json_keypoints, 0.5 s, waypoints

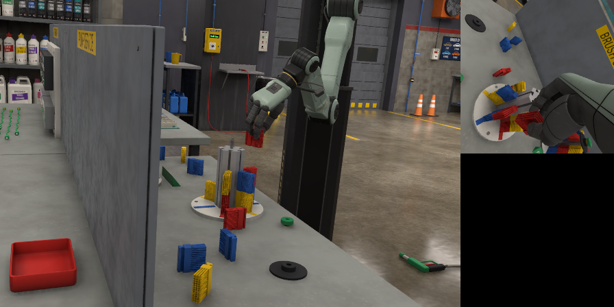R 476 -345 241, -25 -25 -94, 70 -72 0, 14, tips 20 39 148, 31 72 150, 8 71 150, -13 51 68. Base. Camera 1944 -576 510, -97 10 -23, 8 99 7
{"arm": {"points": [506.0, -315.5, 353.2, 464.4, -333.2, 240.8, 487.9, -357.3, 241.0], "thumb": [19.6, 39.0, 148.3], "index": [31.0, 72.3, 149.5], "middle": [7.9, 71.3, 149.8], "ring": [-13.5, 50.6, 67.6]}, "base": [0.0, 0.0, 0.000]}

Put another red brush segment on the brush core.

{"arm": {"points": [596.9, -344.7, 368.1, 561.1, -367.8, 255.5, 575.4, -381.8, 255.6], "thumb": [20.9, 56.5, 143.1], "index": [29.7, 63.8, 146.8], "middle": [7.3, 61.7, 145.7], "ring": [-13.4, 50.6, 67.6]}}
